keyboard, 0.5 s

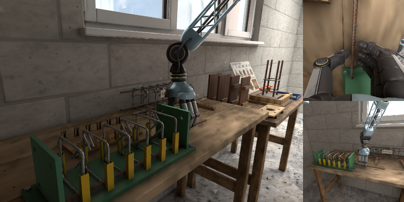R 115 300 766, 6 99 -10, 71 -11 -69, 20, tips 0 -23 176, 30 20 178, 0 21 178, -30 21 178. Camera 318, 0 25 97, 100 -2 0

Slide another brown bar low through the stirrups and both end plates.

> d21 f1 w20 i3 j1
